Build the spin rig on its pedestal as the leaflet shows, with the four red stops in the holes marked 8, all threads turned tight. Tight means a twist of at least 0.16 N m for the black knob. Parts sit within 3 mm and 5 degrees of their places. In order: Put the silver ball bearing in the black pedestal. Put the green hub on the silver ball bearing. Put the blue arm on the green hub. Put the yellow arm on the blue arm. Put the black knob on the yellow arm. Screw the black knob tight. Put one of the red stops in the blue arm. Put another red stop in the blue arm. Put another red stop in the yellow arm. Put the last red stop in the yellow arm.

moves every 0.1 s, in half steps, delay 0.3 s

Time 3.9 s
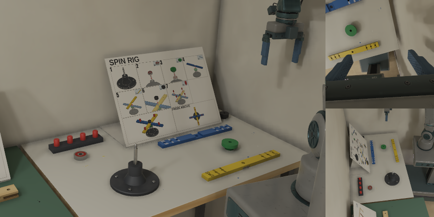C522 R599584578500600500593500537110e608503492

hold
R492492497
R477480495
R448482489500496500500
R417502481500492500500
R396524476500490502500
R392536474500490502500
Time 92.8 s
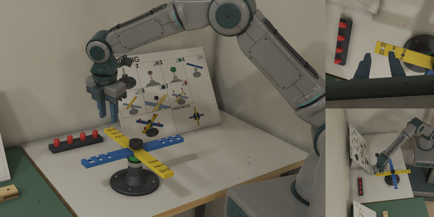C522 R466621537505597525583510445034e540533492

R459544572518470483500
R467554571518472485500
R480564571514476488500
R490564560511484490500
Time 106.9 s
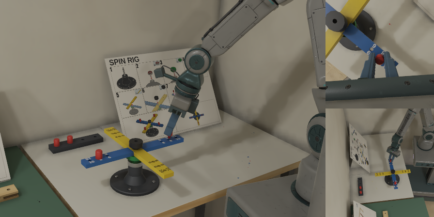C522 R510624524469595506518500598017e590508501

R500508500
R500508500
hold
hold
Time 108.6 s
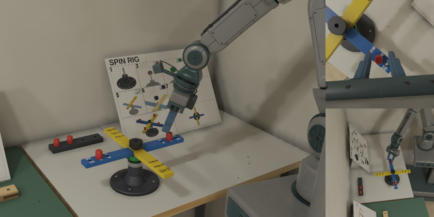C522 R507620526469595506519500598034e590508502

R400512548501500504500
R400512550503500506500
R400512548503500506500
R402514548503500506500
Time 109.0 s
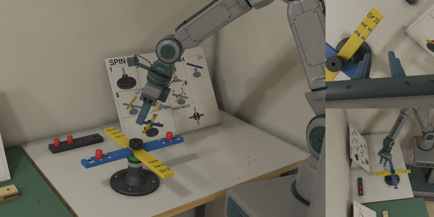C522 R488620536468594506518500598034e578516513

R402516548501500506500
R401522546501500506500
R403532544501500506500
R406542539503500506500
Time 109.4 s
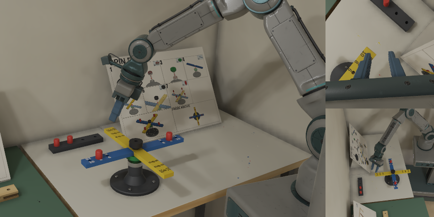C522 R470623544465594506519500598034e565527521

R414554536
R425566528501500504500
R442568520501500504500
R463556511
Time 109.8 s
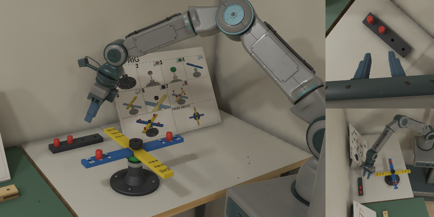C522 R449629554462592507519500598034e550544527

R480534505
hold
R498502500
hold
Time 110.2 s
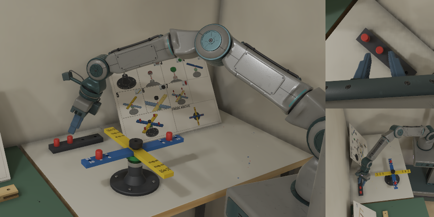C522 R436642558461592507519500598034e540561528

hold
R494516501
R488528502
R484536502
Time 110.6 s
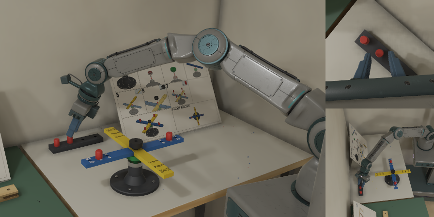C522 R435644559460591507519500598034e539562528

R486528502
hold
hold
hold
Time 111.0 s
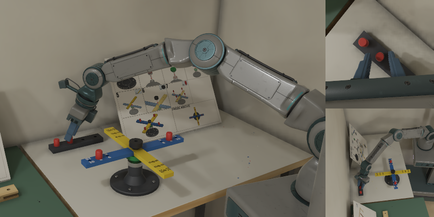C522 R433649559460592507519500598034e536567528

R500500500500500500466
hold
hold
R502500500
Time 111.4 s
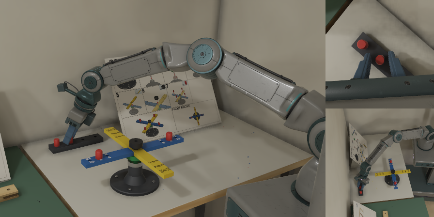C522 R433651559460591507519500598034e536569528

R502496500
R502480500
R504458497500502500500
R517432490500506500500
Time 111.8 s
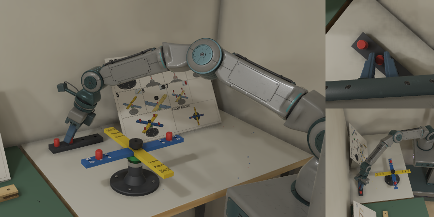C522 R433651559460591507519500598017e535569528

R533416477500510500500e537414491
R556416464500512500500
R570428454500514500500
R579442445500516498500
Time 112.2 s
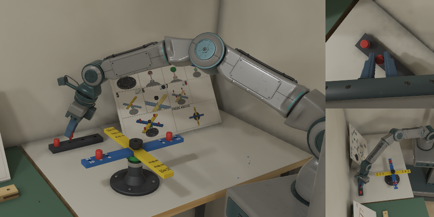C522 R434643558460591508520500598017e537563527

R583450442500518498500
R585458440500516498500
R585462440500516500500
R585470440498514500500
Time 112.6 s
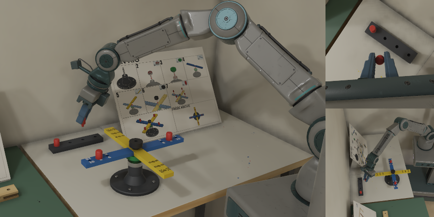C522 R446628549461591512530500596017e549541522

R581482442498514500500
R559504458
R533520475500504498500
R513522492
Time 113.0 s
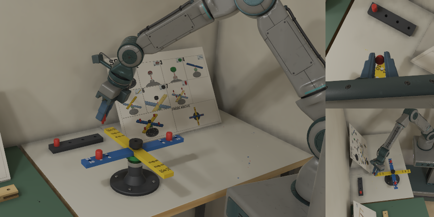C522 R463620537462591517540500592017e561523510

hold
hold
hold
hold
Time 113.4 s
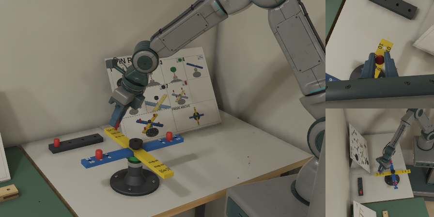C522 R472623531464591518544500590017e564518504

R498502500
R496504501
R496506501
hold
R502504500
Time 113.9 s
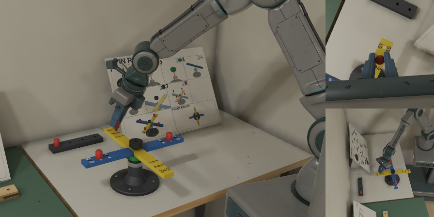C522 R472623531464591518544500590017e564518504

R502506500
R500510500
R500510500
R500510500
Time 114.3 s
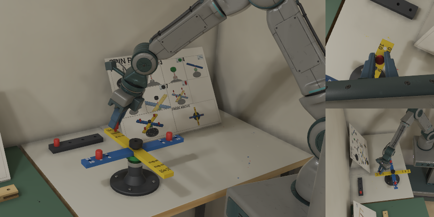C522 R471624531464591518544500590017e564519505

R500508500
R500508500
R500506500
R500504500
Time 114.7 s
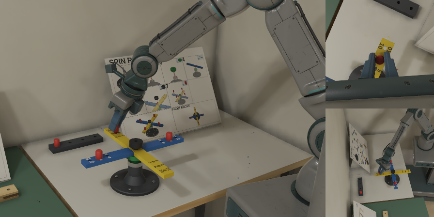C522 R471626531464592518544500590017e563519505

hold
hold
hold
R502500500500500500517
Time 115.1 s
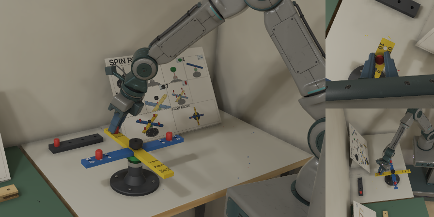C522 R471627531464591518544500590017e562520505

hold
hold
hold
R502490500
R508474497
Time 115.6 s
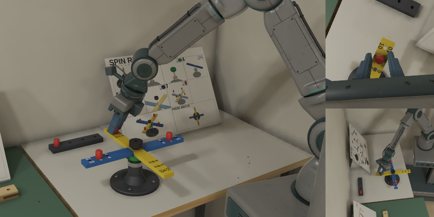C522 R471627531464591518544500590034e562520505

R490468503
R456482518501500504500
R422506535503500504500
R409524541503500506500
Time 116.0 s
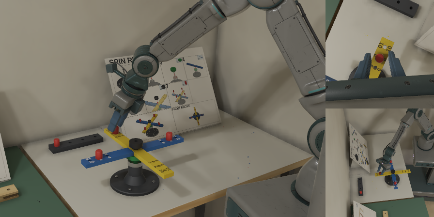C522 R472624531464591518544500590034e563519504

R407530541503500506500
R407536541503500508500
R407540543505500507500
R409544541505500507500
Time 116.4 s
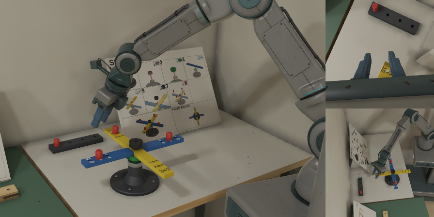C522 R457625537461590519544500590034e556525508

R414544538503500508500
R418548535503500508500
R433548529
R454542520
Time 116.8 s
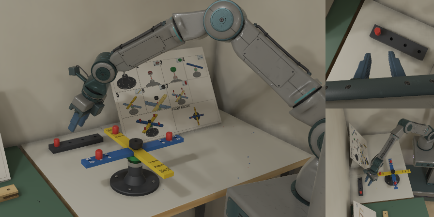C522 R439634546458588521544500590034e543541513

R477528511
R492512503
R498502500
hold
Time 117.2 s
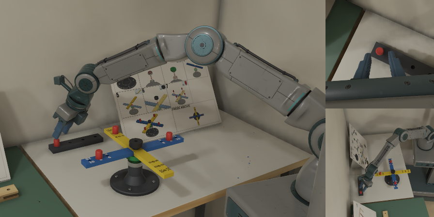C522 R427643551456587522544500590034e533558516

hold
R493514505
R485530508
R483538508
R485528506
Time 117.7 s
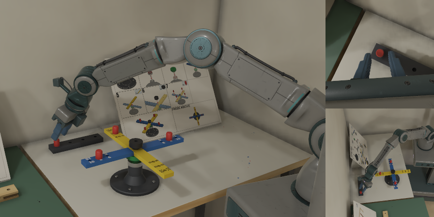C522 R426644551455587522544500590034e532560516

R492512503
hold
hold
R500500500500498500466
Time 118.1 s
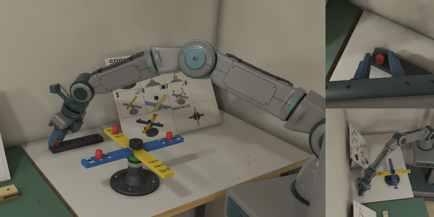C522 R423650553455587522544500590034e529567517

hold
R500500502500500500500
hold
R500496500
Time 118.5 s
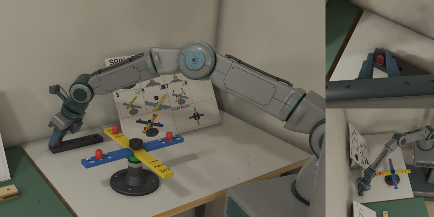C522 R423651553455587522543500590017e529568517

R502478498
R507456493
R527436478
R551434459500500500500e545400488
R571436444
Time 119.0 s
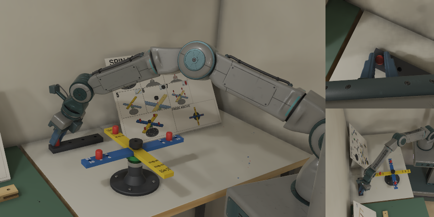C522 R423649553455587522544500590017e529567517

R580448435
R583456430
R583462428
R585462430
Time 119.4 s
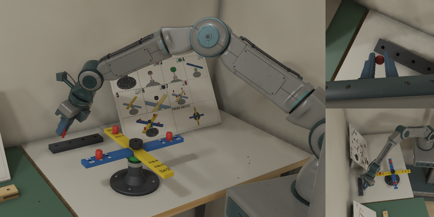C522 R432637546455586522544500590017e537549514

R585464428
R583464428
R583464428
R583464430
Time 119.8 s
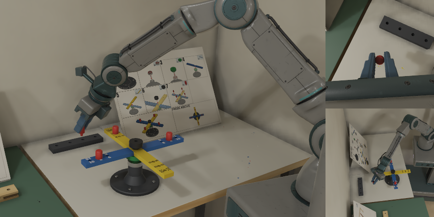C522 R448628532455586522543500590017e548529504

R583464428
R583464428
R583464428
R583464428
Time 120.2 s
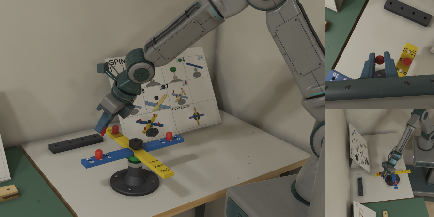C522 R465620517455586522543500590017e562516492

R585466428
R585476426
R583494426
R572526436
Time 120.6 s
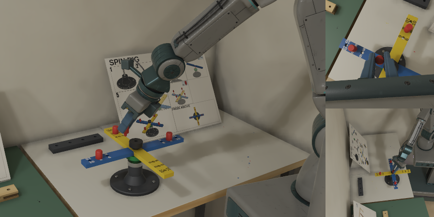C522 R482613503455586522543500590017e578507482

R556556450498502500500
R532564471
R513554488
R504530497
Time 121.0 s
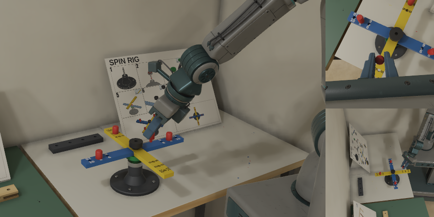C522 R499611489455586522543500590017e592503474

R500512500
hold
hold
R500504500
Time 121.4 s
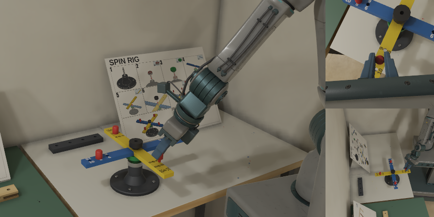C522 R503622485455587522544500590017e587504474

R502508500
R502508500
R500508500
R500508500
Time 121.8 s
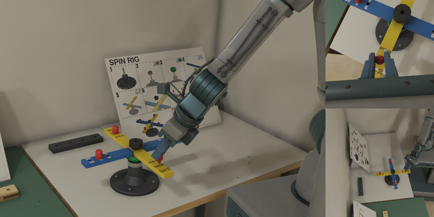C522 R503622485455587522544500590017e587504474

R500510500
R500510500
R500510500
R500508500
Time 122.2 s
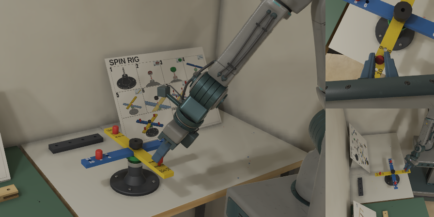C522 R503624485455587522544500590017e585504474

R500506500
hold
hold
hold
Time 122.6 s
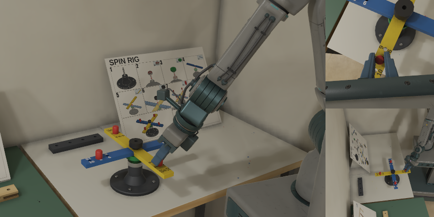C522 R503626485455587522544500590017e583505474

R500500500500500500517
hold
hold
hold
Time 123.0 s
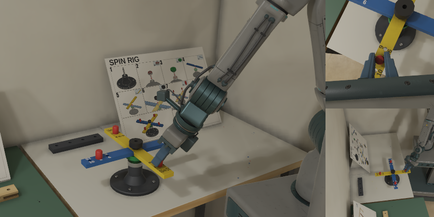C522 R503627485455587522544500590017e583505474

R506492499
R515474494
R515460494499498496500
R508454499501494490500
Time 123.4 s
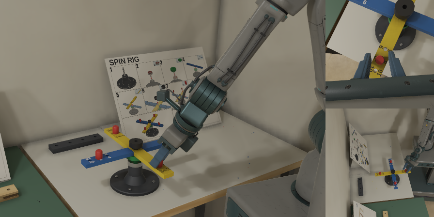C522 R503627485455587522544500590034e583505474

R498456500498490486500
R494456501498488482500
R490452503497484476500
R486448504494480473500
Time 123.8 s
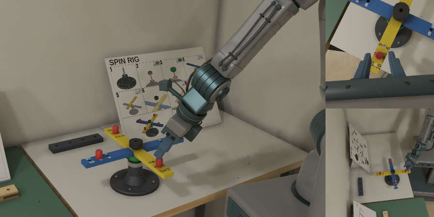C522 R505619485458588521542498591034e590503474

R482448504492478471500
R484448504492478471500
R482446504492478471500
R482446504492478471500
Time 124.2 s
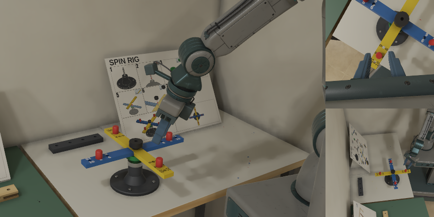C522 R503609485471595514531495595034e593503475

R485444506490478473500
R487446506491480475500
R491452505492486483500
R492462503495492491500
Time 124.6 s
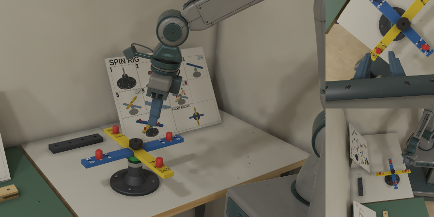C522 R499598486489599505515496599034e588504477

hold
R500494500500500498500
R500500500
hold
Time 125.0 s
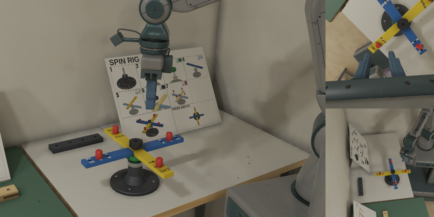C522 R497589487499600500506500600034e583505480

hold
hold
hold
hold
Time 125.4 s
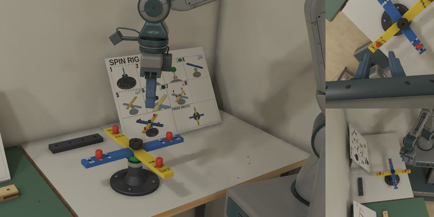C522 R497589487500600500506500600034e582505480

hold
hold
hold
hold
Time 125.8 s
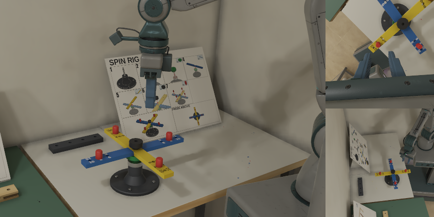C522 R497589487500600500506500600034e582505480

hold
hold
hold
hold
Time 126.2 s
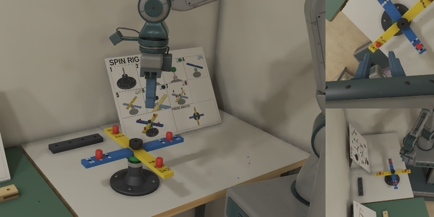C522 R497589487500600500506500600034e582505480

done
